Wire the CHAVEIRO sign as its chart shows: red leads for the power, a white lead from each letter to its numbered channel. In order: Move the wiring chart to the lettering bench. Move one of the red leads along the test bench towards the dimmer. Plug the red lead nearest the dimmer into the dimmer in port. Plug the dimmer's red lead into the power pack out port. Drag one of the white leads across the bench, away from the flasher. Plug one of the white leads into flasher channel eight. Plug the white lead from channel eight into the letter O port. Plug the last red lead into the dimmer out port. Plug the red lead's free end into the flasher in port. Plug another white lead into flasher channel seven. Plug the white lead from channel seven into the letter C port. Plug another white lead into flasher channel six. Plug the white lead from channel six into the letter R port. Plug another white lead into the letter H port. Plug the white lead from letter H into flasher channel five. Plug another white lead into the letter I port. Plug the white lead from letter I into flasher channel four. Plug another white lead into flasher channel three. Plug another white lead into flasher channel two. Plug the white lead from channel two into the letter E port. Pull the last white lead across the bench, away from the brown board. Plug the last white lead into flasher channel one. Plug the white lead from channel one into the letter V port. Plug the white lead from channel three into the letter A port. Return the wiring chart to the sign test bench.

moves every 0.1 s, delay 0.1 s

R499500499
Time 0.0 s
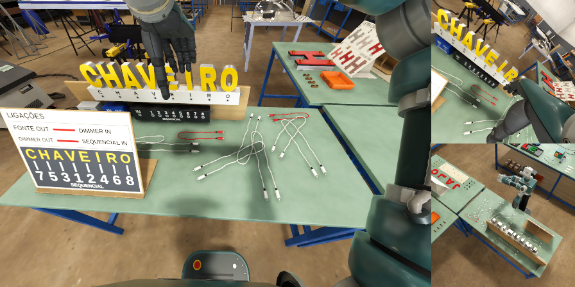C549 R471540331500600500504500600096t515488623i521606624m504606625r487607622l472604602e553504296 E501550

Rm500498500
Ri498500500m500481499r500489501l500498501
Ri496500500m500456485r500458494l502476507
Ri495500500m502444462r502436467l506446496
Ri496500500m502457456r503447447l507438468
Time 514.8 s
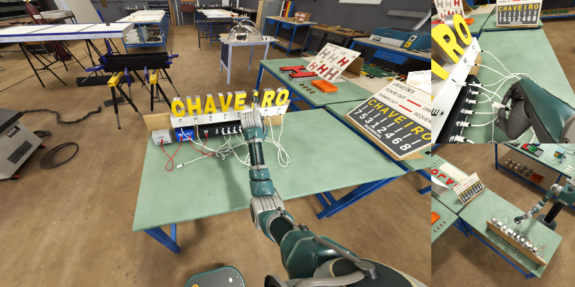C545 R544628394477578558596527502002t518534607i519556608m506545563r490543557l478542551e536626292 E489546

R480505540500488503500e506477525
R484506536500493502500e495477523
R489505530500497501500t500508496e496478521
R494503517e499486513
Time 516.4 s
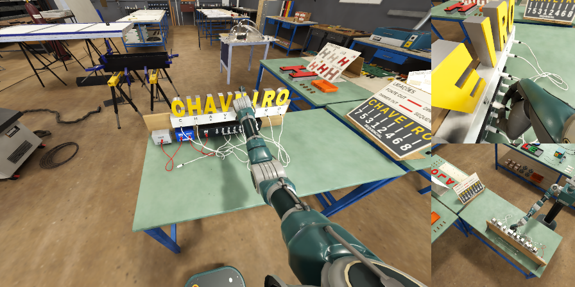C546 R534632420467581548594530516001t518534607i519555608m506544565r490542557l478541552e537605311 E489546

R498498503
R499499501
R499499500t501504498
Rt501505497i501495497m500501499r500501500
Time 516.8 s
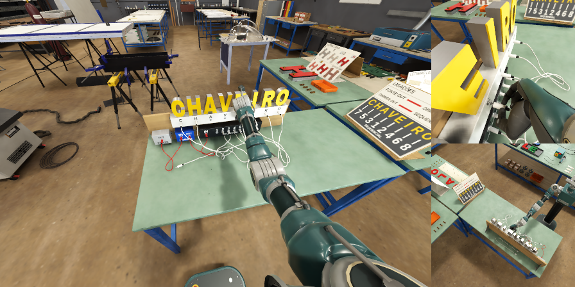C545 R533632422467581548594530516001t517534607i519556608m506544565r490542557l478541552e536603312 E489546

Rt501506497i501494497r500501499l500501499
Ri501493496m500501498
Rt502508496i502492495m500500499
R499498500497502500500t502515492i503486491m500500501l500500501
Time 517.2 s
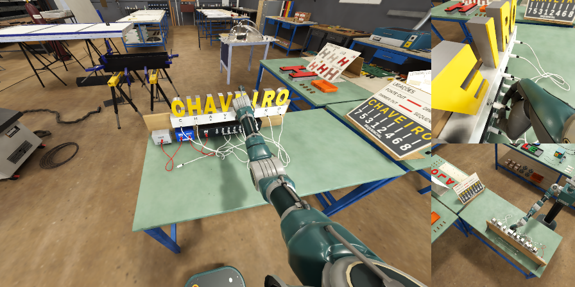C545 R533632422467581548594529516001t517534607i519556608m506545563r490543557l478542551e536602312 E489546

R498497500494503499500t504522486i505480485m500500501
R497496501495503499500l501500500
R497498502t504523486i505479484m500500499
R498498504r500500499l500500499
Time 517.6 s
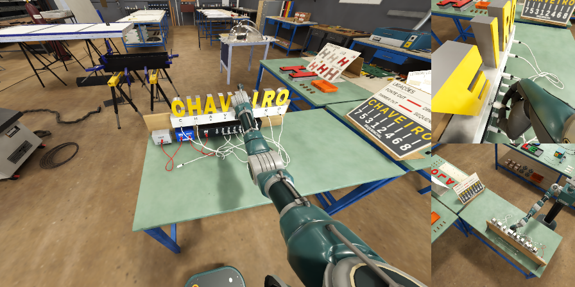C545 R533632422469584544595530510001t517534606i519556608m506545564r490543557l478542552e534598315 E489546

R498498505
R498498504
hold
hold
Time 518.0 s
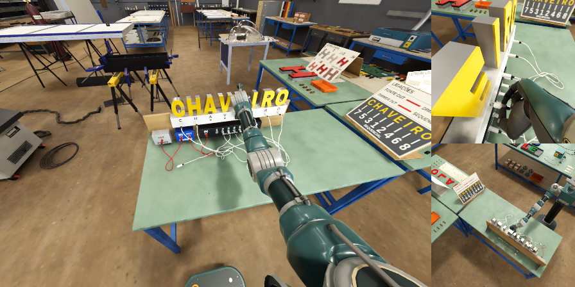C545 R533631424469584544595530510000t517535606i518556609m506545563r490543556l478542551e533596317 E489546

R498498504
R497498506500500500500
R497498506
R497498506
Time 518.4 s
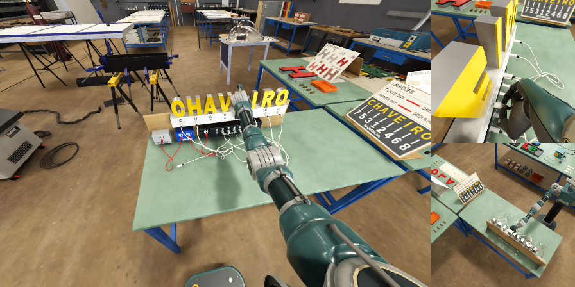C545 R532632425469584544595530510000t516535606i518556609m506545563r490543556l478542551e533594318 E489546

R497498505
R497497506
hold
R498497506
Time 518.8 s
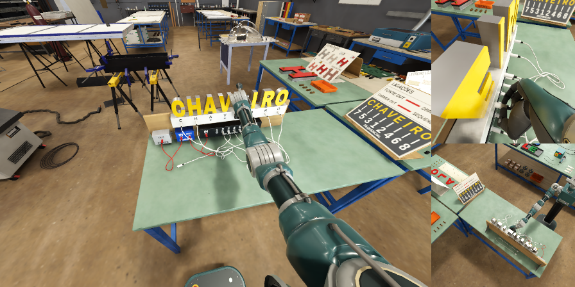C545 R532632426469585544595530510000t515536606i518556609m506545563r490543556l478542551e532592319 E489546

hold
hold
R498498503t505521487
R499498501
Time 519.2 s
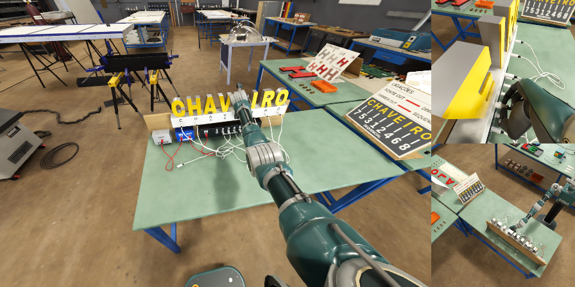C545 R532632426469584544595530510000t515536606i518556609m506545563r490543556l478542551e532591320 E489546

R500498499
R500499497t504516491i504483488
Rt501506497i501493496
R499499497t500499500i500501500
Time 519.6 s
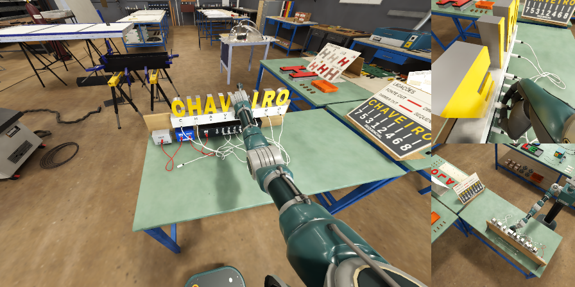C545 R533632424469584544595530510000t515536606i518556609m506545563r490543556l478542551e533594317 E489546

Rt500498500
R499499497t500497500i500502500
Rt500497501i500503500
Rt500495500i499507499m500500502r500499501l500499501
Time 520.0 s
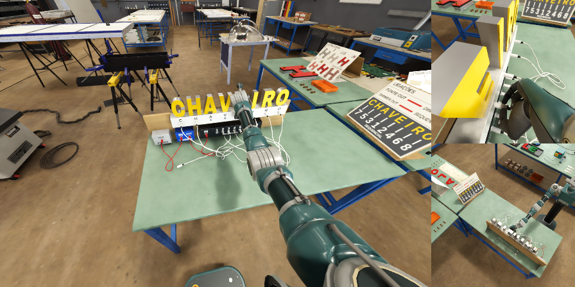C546 R533632424469584544595530510003t515533606i518558609m506545563r490543556l478542551e533594317 E489546

Rt501495501i499508499m500499505r500497503l500500503
Rt502497500i499505499m500500506r500498506l501499503
Rm500500506r500499504l501499506
Rm500500506r500500503l501498505
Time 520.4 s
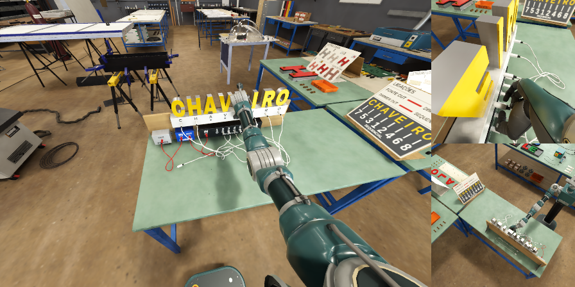C546 R533632424469584544595530510012t516528606i517565608m506544568r490540560l478541554e533595317 E489546

Rm500499505r500500502l500500503
Rt501500500m500500502r500500502l500500502
R500498497m500500501r500500502
R500496495m500500501r500500502
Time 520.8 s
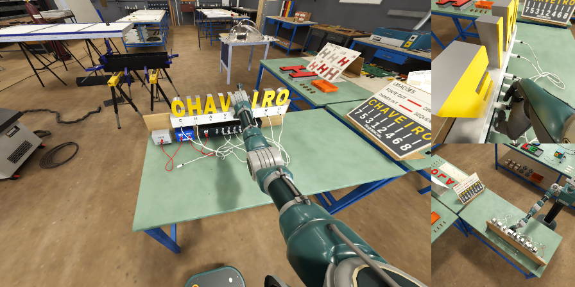C546 R533632424469584544595530510011t517528606i517566608m506544573r490540563l478540558e533595316 E489546

R502489485r500500502
R505481474r500500502l501499501
R506480463
R504483457r500500501
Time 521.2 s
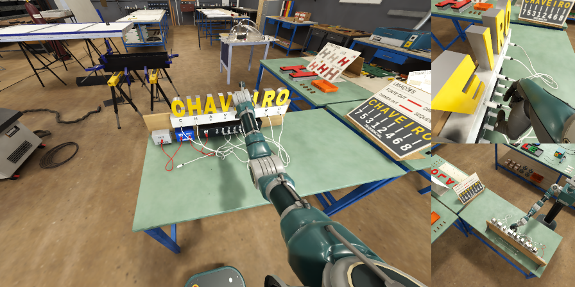C546 R534626416469584545595530510011t517528606i517566608m506544574r490540565l478539559e535601313 E489546

R502487453500499499500
R502488453e514525479
R503490454e514521480
R503491459e511517483
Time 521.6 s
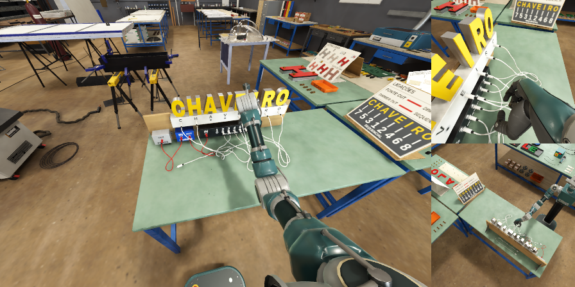C545 R535621397469584545595529510011t517528606i517566608m506544574r490540566l479539560e541614303 E489546

R502495474
hold
hold
hold
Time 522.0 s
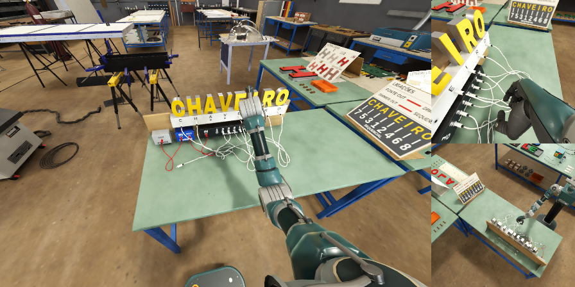C545 R536619389469584545595529510011t517528606i517566608m506544574r490540566l479539560e543619298 E489546

hold
hold
R498497499
R493490501502498500500
R485478505505494500500e503491508
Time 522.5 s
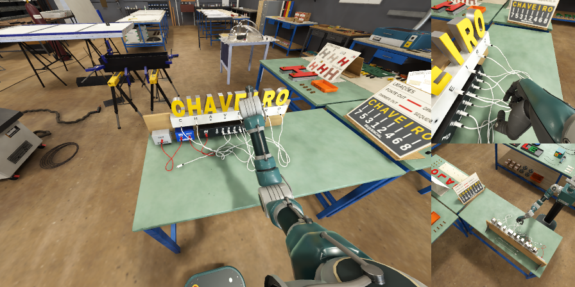C545 R536619389469584544595529510011t517528606i517566608m506544574r490540566l479539560e543619298 E489546

R475463508508489501500e507485513
R465449508511484501500e508479518
R455437505514480500500e509474521
R446429498515476498500e510468523
